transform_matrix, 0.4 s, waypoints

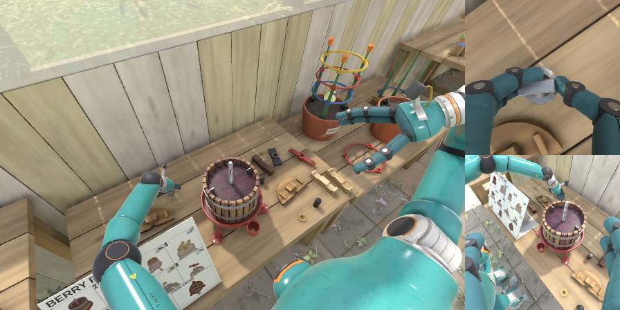R 279 -217 566, 52 66 -54, 78 -62 0, 126, tips 0 -75 146, 12 74 147, -12 74 147. L 735 133 95, 45 -23 -87, -60 -79 -10, 22, tips 0 20 144, 12 -7 141, -12 -30 147. Base. Camera 136 176 905, 56 -35 -75, -54 -84 -1
right matrix: 0.333 0.784 0.524 0.279 0.426 -0.621 0.658 -0.217 0.841 0.004 -0.541 0.566; gripper: 0.126; thumb: 0.000 -0.075 0.146; index: 0.012 0.074 0.147; middle: -0.012 0.074 0.147
left matrix: 0.665 -0.599 0.447 0.735 -0.562 -0.795 -0.228 0.133 0.492 -0.099 -0.865 0.095; gripper: 0.022; thumb: 0.000 0.020 0.144; index: 0.012 -0.007 0.141; middle: -0.012 -0.030 0.147
base: 0.000 0.000 0.000

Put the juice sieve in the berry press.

right matrix: 0.334 0.784 0.524 0.279 0.426 -0.621 0.658 -0.218 0.841 0.004 -0.541 0.566
left matrix: 0.712 -0.529 0.462 0.681 -0.509 -0.842 -0.179 0.147 0.484 -0.108 -0.868 0.226; gripper: 0.006; thumb: 0.000 0.001 0.137; index: 0.012 -0.006 0.140; middle: -0.012 0.003 0.134
